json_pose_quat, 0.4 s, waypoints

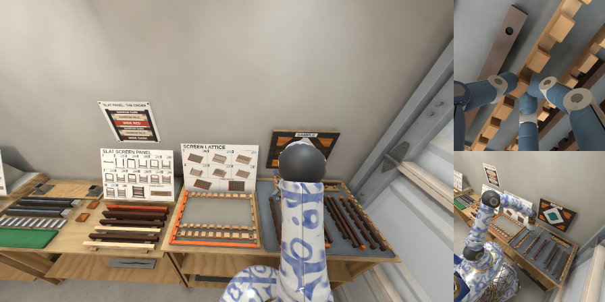R 517 -118 81, 1 0 -100, 0 -100 0, 5, tips 0 -21 146, 5 2 147, -5 2 146. Base. Camera 27 154 748, 80 3 -60, 4 -100 0
{"arm": {"position": [0.517, -0.118, 0.081], "rotation": [0.000, 1.000, 0.000, 0.004], "gripper": 0.005, "thumb": [0.000, -0.021, 0.146], "index": [0.005, 0.002, 0.147], "middle": [-0.005, 0.002, 0.146]}, "base": [0.000, 0.000, 0.000]}

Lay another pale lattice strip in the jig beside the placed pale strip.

{"arm": {"position": [0.456, -0.036, 0.107], "rotation": [0.000, 0.999, 0.053, 0.002], "gripper": 0.012, "thumb": [0.000, -0.006, 0.139], "index": [-0.016, -0.009, 0.131], "middle": [0.015, -0.009, 0.131]}}
